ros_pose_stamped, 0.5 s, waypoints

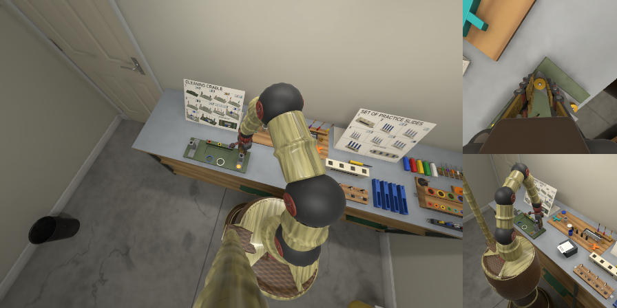R 462 269 48, 1 0 -100, -71 -70 -1, 25. Base. Camera 34 215 1015, 37 12 -92, 31 -95 0
pose: {position: {x: 0.4623, y: 0.2691, z: 0.0482}, orientation: {x: -0.922, y: 0.388, z: -0.003, w: 0.002}}
gripper: {position: 0.0251}
base: {forward: 0.0000, left: 0.0000, turn_left: 0.000}

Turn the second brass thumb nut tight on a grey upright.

pose: {position: {x: 0.4622, y: 0.2691, z: 0.0481}, orientation: {x: -0.679, y: 0.734, z: -0.001, w: -0.002}}
gripper: {position: 0.0005}
base: {forward: 0.0000, left: -0.0001, turn_left: 0.000}
